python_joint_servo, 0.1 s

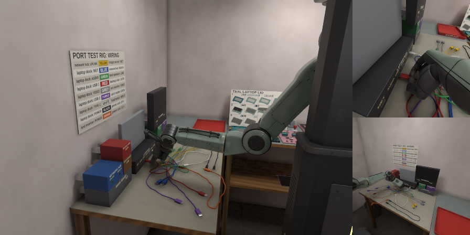R joints -84 26 66 -35 -66 101, 250 676 17, -5 47 -88, 100 0 -5, 0, tips 21 45 129, 25 64 131, 8 54 76, -13 51 68. Torso joints 677. Base. Camera -743 310 545, 94 23 -27, 24 -97 1
arm.servo_j([-1.467, 0.455, 1.147, -0.608, -1.153, 1.770])
arm.gripper.move(0.000)
arm.move_thumb(0.021, 0.045, 0.129)
arm.move_index(0.025, 0.064, 0.131)
arm.move_middle(0.008, 0.054, 0.076)
arm.move_ring(-0.013, 0.051, 0.068)
torso.move(0.677)
base.move(0.000, 0.000, 0.000)

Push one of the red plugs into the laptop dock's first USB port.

arm.servo_j([-1.465, 0.444, 1.166, -0.605, -1.156, 1.763])
arm.move_thumb(0.023, 0.056, 0.124)
arm.move_index(0.027, 0.054, 0.126)
arm.move_ring(-0.013, 0.050, 0.068)
